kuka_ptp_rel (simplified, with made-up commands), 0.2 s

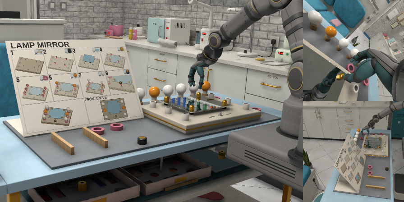R joints 17 25 14 102 -18 18 15, 573 -34 939, 0 0 -100, 99 -10 0, 41, tips 15 13 105, 20 67 106, 5 67 105. Torso joints 537. Base. Camera -549 951 1234, 80 -55 -24, -56 -83 4

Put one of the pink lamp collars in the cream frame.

PTP_REL {A1 -14.05, A2 1.93, A3 -13.56, A4 -5.65, A5 -7.45, A6 8.23, A7 23.47}
GRIP(62.1)
SET_thumb({thumb_x -0.8, thumb_y -2.7, thumb_z 0.1})
SET_index({index_x 0.0, index_y 3.1, index_z 0.1})
SET_middle({middle_x 0.0, middle_y 2.5, middle_z 0.0})
